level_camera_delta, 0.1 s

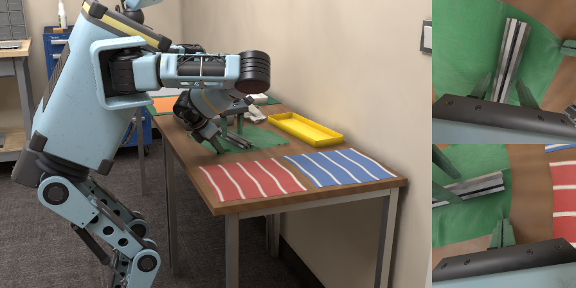R 5 585 1580, 49 82 29, 50 0 -86, 2. L 51 569 1709, 0 100 -1, -87 0 -50, 54. Base. Camera 1381, 0 34 94, 100 1 0

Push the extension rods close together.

R500500500500500500499 L500513500500500500503 B500500500
